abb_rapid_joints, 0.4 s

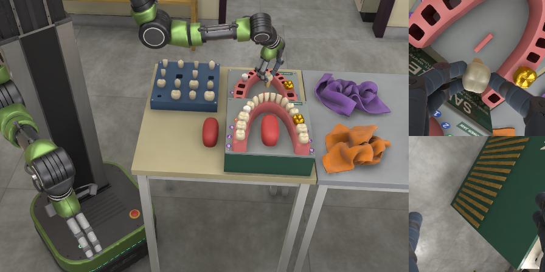R joints 0 15 88 0 -112 0, 617 -220 162, 53 0 -85, 85 0 53, 126, tips 0 -75 146, 12 74 147, -12 74 147. L joints 50 13 86 -25 -68 -139, 378 647 128, -1 -1 -100, 4 100 -1, 22, tips 0 20 145, 12 -19 146, -12 -20 146. Torso joints 767. Base. Camera 1276 -369 1153, -55 44 -71, 62 79 1
T_ROB_R: MoveAbsJ [0.1,15.4,88.3,0.1,-111.8,-0.1], vmax, fine, tool0;
T_ROB_R: g_MoveTo 126.1;
T_ROB_R: Set_thumb [0.0,-74.8,145.6];
T_ROB_R: Set_index [11.5,73.6,146.7];
T_ROB_R: Set_middle [-11.5,73.6,146.7];
T_ROB_L: MoveAbsJ [50.3,12.7,85.7,-25.1,-67.6,-139.4], vmax, fine, tool0;
T_ROB_L: g_MoveTo 22.5;
T_ROB_L: Set_thumb [0.0,20.0,144.6];
T_ROB_L: Set_index [11.5,-19.0,146.3];
T_ROB_L: Set_middle [-11.5,-20.0,146.4];
Set_torso [767.4];
Set_base [0.0,0.0,0.0];

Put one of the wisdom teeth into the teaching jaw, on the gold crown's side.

T_ROB_R: MoveAbsJ [0.1,15.3,88.4,0.1,-111.9,-0.2], vmax, fine, tool0;
T_ROB_L: MoveAbsJ [48.8,25.4,64.9,-10.4,-51.0,-163.6], vmax, fine, tool0;
T_ROB_L: g_MoveTo 7.6;
T_ROB_L: Set_thumb [0.0,3.3,138.6];
T_ROB_L: Set_index [11.5,-5.0,141.4];
T_ROB_L: Set_middle [-11.5,-6.1,141.5];
